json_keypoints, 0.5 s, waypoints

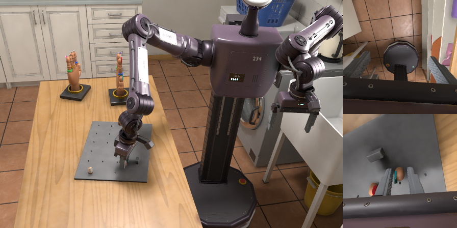R 446 -481 906, -5 -13 -99, 95 -32 0, 28. L 539 60 1184, 0 0 -100, 0 -100 0, 110. Base. Camera 1379 -353 1829, -81 3 -59, 0 100 6
{"right": {"points": [451.6, -466.1, 1025.2, 423.3, -473.9, 906.4, 468.3, -489.1, 906.2]}, "left": {"points": [539.0, 60.2, 1303.8, 538.7, -4.5, 1183.6, 538.8, 125.5, 1183.9]}, "base": [0.0, 0.0, 0.000]}

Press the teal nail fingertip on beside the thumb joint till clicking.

{"right": {"points": [451.1, -466.0, 1024.4, 435.9, -478.2, 905.6, 454.9, -484.6, 905.5]}, "left": {"points": [538.5, 60.5, 1304.1, 538.2, -4.2, 1183.9, 538.3, 125.8, 1184.2]}, "base": [-0.1, 0.0, 0.000]}
